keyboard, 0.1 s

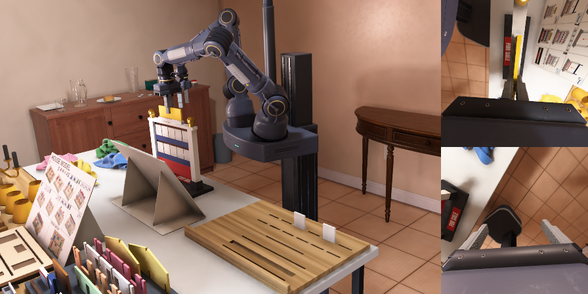R -219 440 2260, 0 100 0, 19 0 98, 110. L -246 392 1866, 0 100 0, -74 0 -67, 5. Base. Camera 737, -2 29 96, 100 7 0

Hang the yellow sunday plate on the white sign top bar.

L> f3 x5
